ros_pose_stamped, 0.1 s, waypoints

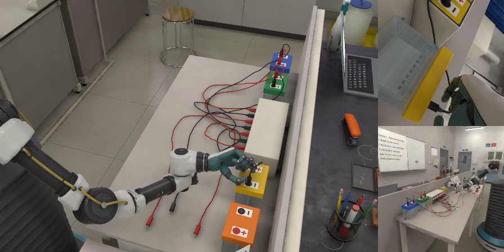R 417 -716 153, -23 -97 0, 97 -23 11, 14, tips 17 27 106, 17 68 108, 6 43 70, -10 41 62, -21 39 57. Base. Camera -303 -917 1019, 64 37 -67, 51 -86 0
pose: {position: {x: 0.4170, y: -0.7164, z: 0.1533}, orientation: {x: 0.578, y: 0.406, z: -0.531, w: 0.468}}
gripper: {position: 0.0137}
thumb: {thumb_x: 0.0169, thumb_y: 0.0273, thumb_z: 0.1062}
index: {index_x: 0.0175, index_y: 0.0684, index_z: 0.1077}
middle: {middle_x: 0.0065, middle_y: 0.0435, middle_z: 0.0701}
ring: {ring_x: -0.0098, ring_y: 0.0413, ring_z: 0.0616}
little: {little_x: -0.0213, little_y: 0.0393, little_z: 0.0568}
base: {forward: 0.0000, left: 0.0000, turn_left: 0.000}

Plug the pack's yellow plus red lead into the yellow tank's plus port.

pose: {position: {x: 0.4285, y: -0.6865, z: 0.1683}, orientation: {x: 0.577, y: 0.411, z: -0.531, w: 0.464}}
gripper: {position: 0.0203}
thumb: {thumb_x: 0.0167, thumb_y: 0.0221, thumb_z: 0.1063}
index: {index_x: 0.0170, index_y: 0.0725, index_z: 0.1074}
middle: {middle_x: 0.0065, middle_y: 0.0432, middle_z: 0.0740}
ring: {ring_x: -0.0098, ring_y: 0.0409, ring_z: 0.0645}
little: {little_x: -0.0213, little_y: 0.0395, little_z: 0.0596}
base: {forward: -0.0007, left: -0.0002, turn_left: 0.000}
